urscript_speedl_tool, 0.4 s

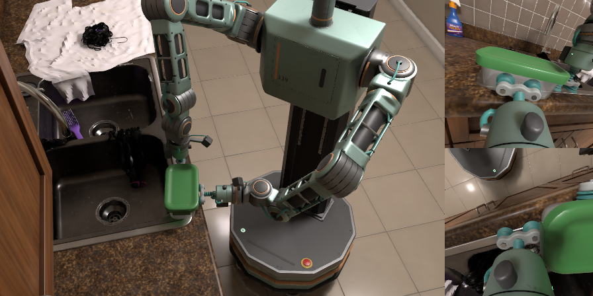R -130 1215 1023, 1 100 1, 17 1 -99, 40. L -82 1204 905, -100 -1 -4, -4 0 100, 0. Camera 1386, 0 74 67, 100 0 0

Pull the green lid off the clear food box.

speedl(in_tool([0.002, -0.001, -0.032, 0.00, 0.00, 0.00]), a=5) # right
rq_move(0) # right
speedl(in_tool([0.000, 0.000, 0.000, 0.00, 0.00, 0.00]), a=5) # left
rq_move(255) # left
